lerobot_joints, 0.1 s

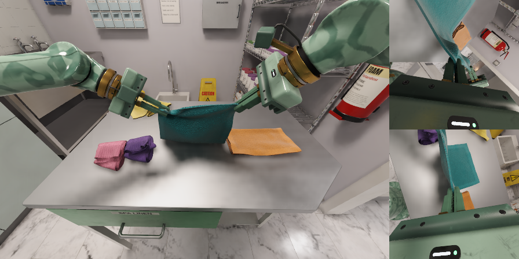R joints 130 52 -87 118 -100 77 -41, 525 -117 1051, 39 48 -79, 92 -11 38, 3. L joints 132 51 -107 105 157 -52 -99, 546 88 1025, 10 -81 -57, 48 -47 74, 5. Torso joints 181. Base. Head 0 40. Camera 228 1 1222, 77 0 -64, 0 -100 0
{"right_j1.pos": 130.3, "right_j2.pos": 52.0, "right_j3.pos": -87.4, "right_j4.pos": 118.1, "right_j5.pos": -100.2, "right_j6.pos": 76.9, "right_j7.pos": -40.9, "right_grip.pos": 3, "left_j1.pos": 131.5, "left_j2.pos": 50.7, "left_j3.pos": -106.9, "left_j4.pos": 105.0, "left_j5.pos": 156.6, "left_j6.pos": -51.9, "left_j7.pos": -99.1, "left_grip.pos": 4, "t1.pos": 181.1, "forward.pos": 0.0, "left.pos": 0.0, "turn_left.pos": 0.0, "pan.pos": 0.0, "tilt.pos": 39.9}

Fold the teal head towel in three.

{"right_j1.pos": 130.3, "right_j2.pos": 51.9, "right_j3.pos": -87.4, "right_j4.pos": 117.9, "right_j5.pos": -100.0, "right_j6.pos": 77.0, "right_j7.pos": -41.1, "right_grip.pos": 0, "left_j1.pos": 131.6, "left_j2.pos": 50.6, "left_j3.pos": -107.0, "left_j4.pos": 104.8, "left_j5.pos": 156.6, "left_j6.pos": -52.2, "left_j7.pos": -99.1, "left_grip.pos": 0, "t1.pos": 181.3, "forward.pos": 0.4, "left.pos": 0.1, "turn_left.pos": 0.0, "pan.pos": 0.0, "tilt.pos": 39.9}
